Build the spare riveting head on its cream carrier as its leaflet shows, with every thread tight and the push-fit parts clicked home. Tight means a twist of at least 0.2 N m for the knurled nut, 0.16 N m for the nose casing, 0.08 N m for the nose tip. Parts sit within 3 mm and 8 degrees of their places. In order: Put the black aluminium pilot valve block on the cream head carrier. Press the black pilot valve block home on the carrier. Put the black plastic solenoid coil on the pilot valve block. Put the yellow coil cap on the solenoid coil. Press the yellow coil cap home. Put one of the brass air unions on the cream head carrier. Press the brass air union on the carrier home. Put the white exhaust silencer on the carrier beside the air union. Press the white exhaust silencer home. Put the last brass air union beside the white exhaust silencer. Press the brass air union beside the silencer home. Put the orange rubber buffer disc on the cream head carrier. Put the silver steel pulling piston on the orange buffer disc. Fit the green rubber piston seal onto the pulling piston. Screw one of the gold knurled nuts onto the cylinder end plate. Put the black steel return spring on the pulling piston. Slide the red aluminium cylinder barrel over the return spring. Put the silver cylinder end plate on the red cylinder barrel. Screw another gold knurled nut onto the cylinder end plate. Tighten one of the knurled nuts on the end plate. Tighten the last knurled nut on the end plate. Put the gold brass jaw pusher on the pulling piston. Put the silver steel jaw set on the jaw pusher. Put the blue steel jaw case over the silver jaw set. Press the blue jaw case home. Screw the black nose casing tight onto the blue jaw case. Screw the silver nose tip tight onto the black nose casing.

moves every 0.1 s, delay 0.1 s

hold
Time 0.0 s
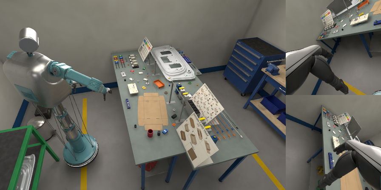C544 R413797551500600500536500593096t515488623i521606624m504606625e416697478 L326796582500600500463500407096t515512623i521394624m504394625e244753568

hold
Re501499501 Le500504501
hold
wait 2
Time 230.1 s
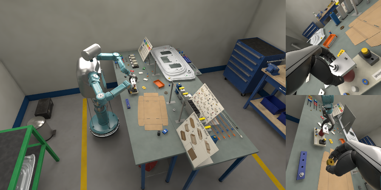C544 R473808579499600500541500591018t515529624i524563625m507562625e411766511 L475836666501600500403501476059t515491624i524417625m506417626e417779725

L495478508500503500500t500496500i500503500m500504500e497484513
L490476516500506500500t500489500i500511500m500511500
L485477525500508500500t500488500m500513500
L480481535500511500500t500489500i500512500m500512500
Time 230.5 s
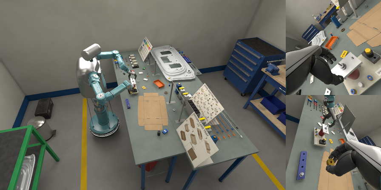C544 R473808579499600500541500591018t515529624i524563625m507562625e411766511 L472827672501600500401501484044t515484625i524424626m506425626e413773734

L476485542500514500500t500491500i500506500m500506500
L473488546500516500500t500497500i500505500m500504500e457488550
L472489547500516501500t500497500e452487547
L472490547500516501500t500495499i499505499m500504499e448489541
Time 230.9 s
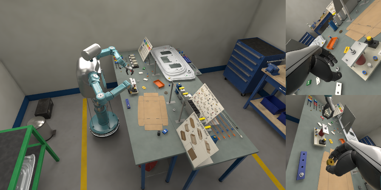C544 R473808579499600500541500591018t515529624i524563625m507562625e411766511 L461821690502600500400502506030t515477625i524431626m506432626e396768754

L473490546500515501500t500498500i500501500m500500499e444490537
L473489546500515500500e443489530
L472490547500516501500m500498500
L473489547500516501500i500499500
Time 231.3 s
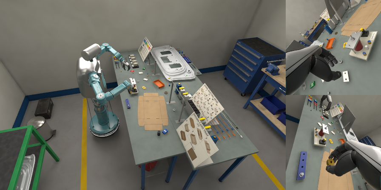C544 R473808579499600500541500591018t515529624i524563625m507562625e411766511 L449817710502600500404502528027t515475625i524433626m506432625e372764768

L473489547500516501500
L473489547500516500500
L474490545500515500500
L477491540500514501500
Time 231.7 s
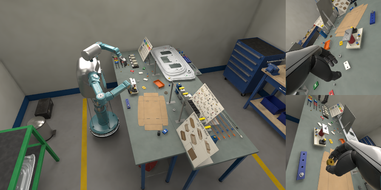C544 R473808579499600500541500591018t515529624i524563625m507562625e411766511 L438812729502600499413502549028t515475625i524432626m506432625e351763771

L480493534500512501500
L486495525500509501500
L491497516500506501500
L496499508
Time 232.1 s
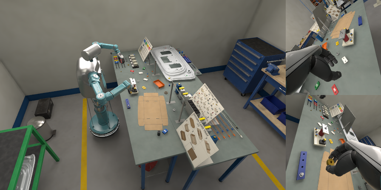C544 R473808579499600500541500591018t515529624i524563625m507562625e411766511 L431809740501600499420502560028t515475625i524432626m506432625e343763771

hold
L500500500
hold
hold
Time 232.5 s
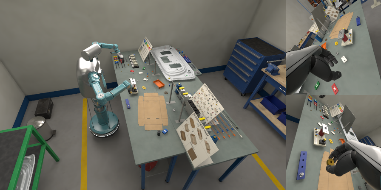C544 R473808579499600500541500591018t515529624i524563625m507562625e411766511 L431809741501600499420501560028t515475625i524432626m506432625e343763771

B500502500
B501508500
B502517500
B503526500
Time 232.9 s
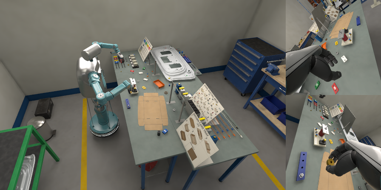C544 R473808582499600500541500591018t515529624i524563625m507562625e411766514 L431809744501600499420501560028t515475625i524432626m506432625e343763775

B503535500
B504542500
B505549500
B506555500
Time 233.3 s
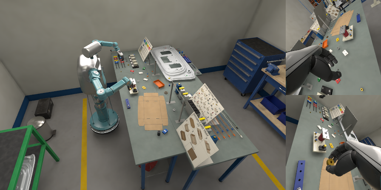C544 R470808600499600500541500591018t515529624i524563625m507562625e408766532 L428809762501600499420501560028t515475625i524432626m506432625e340762792

B506560500
B506564500
B506567500
B507568500
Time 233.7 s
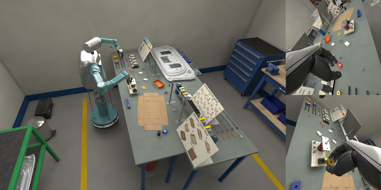C544 R466808627499600500541500591018t515529624i524563625m507562625e404766560 L424809790501600499420501560028t515475625i524432626m506432625e336763820

B507568500
B507567500
B507565499
B506562499
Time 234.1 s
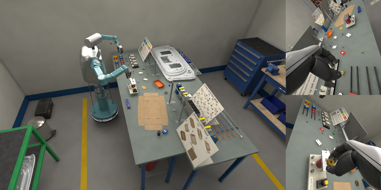C544 R461808657499600500541500591018t515529624i524563625m507562625e399766589 L419809819501600499420501561028t515475625i524432626m506432625e332763850

B506558500
B505552500
B504546500
B504538500
